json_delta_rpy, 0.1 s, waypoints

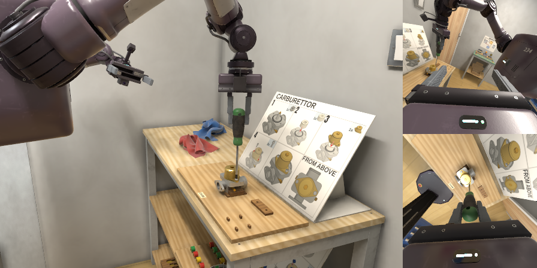R 533 -173 234, -9 -10 -99, 73 -69 1, 32. L 391 179 326, -14 -99 -7, -94 11 33, 110. Base. Camera -20 -769 427, 56 78 -28, 81 -58 1

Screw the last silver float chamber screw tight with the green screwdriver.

{"right": {"position": {"x": 0.3, "y": -1.6, "z": -1.5}, "rotation": {"roll": -0.1, "pitch": 0.0, "yaw": -27.8}, "grip": 0.00}, "left": {"position": {"x": 0.0, "y": -0.8, "z": 0.1}, "rotation": {"roll": 0.1, "pitch": -0.1, "yaw": 0.0}}, "base": {"forward": -0.7, "left": 0.2, "turn_left": 0.0}}
